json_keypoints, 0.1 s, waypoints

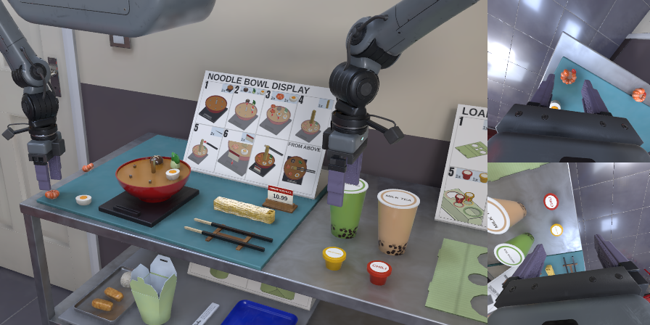R 268 -305 1079, 0 0 -100, -100 -7 0, 94. L 206 477 921, 0 0 -100, 92 40 0, 53. Base. Camera -658 -633 1556, 78 47 -40, 52 -86 1
{"right": {"points": [268.4, -304.7, 1198.6, 325.1, -300.6, 1078.5, 211.4, -308.4, 1078.7]}, "left": {"points": [206.0, 476.8, 1040.6, 239.7, 491.8, 920.7, 172.3, 462.7, 920.5]}, "base": [0.0, 0.0, 0.000]}

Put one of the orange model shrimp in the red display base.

{"right": {"points": [267.5, -304.6, 1197.9, 324.1, -300.4, 1077.8, 210.4, -308.3, 1078.0]}, "left": {"points": [205.7, 476.2, 1009.6, 239.9, 490.7, 889.8, 172.2, 462.2, 889.5]}, "base": [-0.3, -0.4, 0.000]}
